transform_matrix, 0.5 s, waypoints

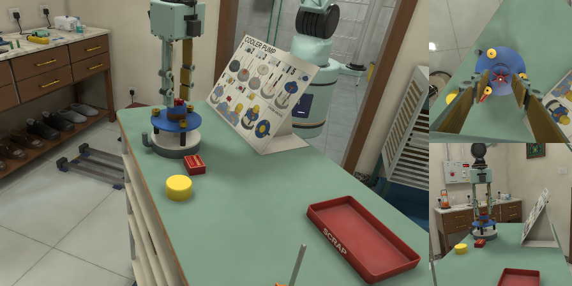R 767 -293 167, 0 0 -100, -97 26 0, 56. Camera 1507 66 499, -82 -26 -50, -35 93 8
matrix: -0.261 -0.965 0.000 0.767 -0.965 0.261 0.002 -0.293 -0.002 0.001 -1.000 0.167; gripper: 0.056

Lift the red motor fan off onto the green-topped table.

matrix: -0.263 -0.965 0.000 0.767 -0.965 0.263 0.002 -0.293 -0.002 0.001 -1.000 0.167; gripper: 0.029
